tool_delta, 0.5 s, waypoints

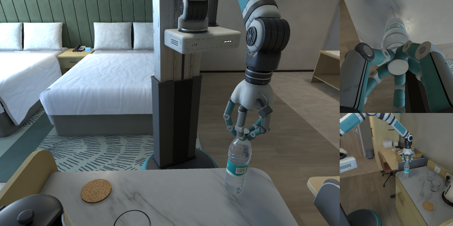R 205 332 493, -2 100 1, -51 -2 86, 25, tips 0 -19 145, 18 -12 145, 18 13 145, -6 19 145, -18 -2 144. Camera 1362, 0 48 87, 100 0 0

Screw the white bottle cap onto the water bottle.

R502498504501499501486t500503499i495504498m495497498r501495498l505500498
